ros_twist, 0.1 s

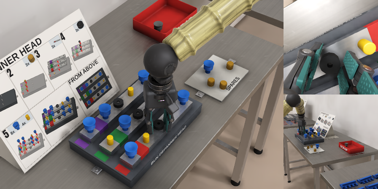R 614 -152 935, 0 0 -100, 86 52 0, 38. Base. Camera 343 642 1871, 27 -66 -70, -93 -38 0

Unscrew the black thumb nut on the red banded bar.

twist: {linear: {x: -0.001, y: 0.005, z: 0.002}, angular: {x: -0.04, y: -0.01, z: -1.50}}
gripper: {position: 0.038}
cmd_vel: {linear: {x: 0.000, y: 0.000}, angular: {z: 0.00}}
